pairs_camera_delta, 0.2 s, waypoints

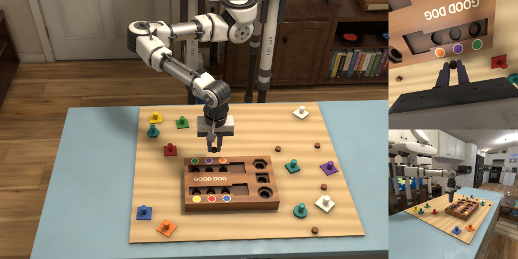R 64 58 1370, 0 71 71, -100 3 -3, 18. Base. Camera 1093, 0 -71 -71

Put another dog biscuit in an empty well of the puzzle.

position x=-10 y=+25 z=-28 rotation rx=-0.1 ry=+0.4 rz=+0.4 grip=-3 | base forward=+0 left=+0 turn_left=+0.0
